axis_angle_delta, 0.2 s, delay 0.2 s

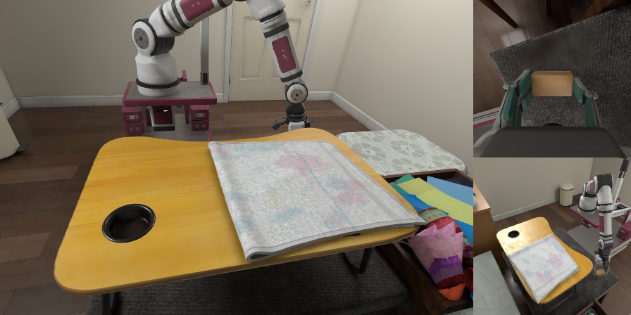R 668 491 81, 6 18 -98, 95 -31 0, 69. Camera 1389 66 600, -79 21 -57, 22 97 6

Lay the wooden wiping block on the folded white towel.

position: 0.2 -4.2 8.9; rotation: -0.80 0.59 0.06 0.6; gripper: 6.0
